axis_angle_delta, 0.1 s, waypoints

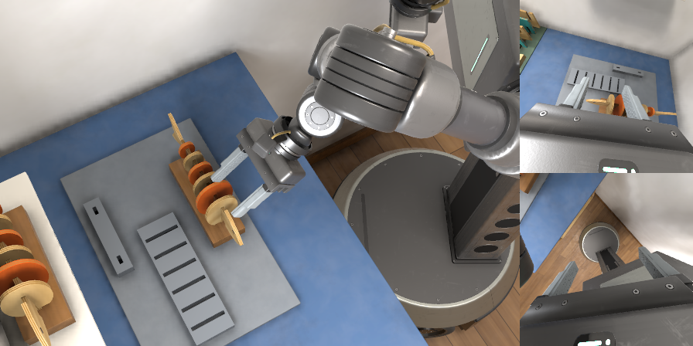R 275 61 388, 1 -23 -97, -9 -97 23, 110. L 532 271 249, 67 37 -64, 48 -88 0, 60. Base. Camera 495 737 1277, -1 -44 -90, -100 0 1

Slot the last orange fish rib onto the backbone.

done
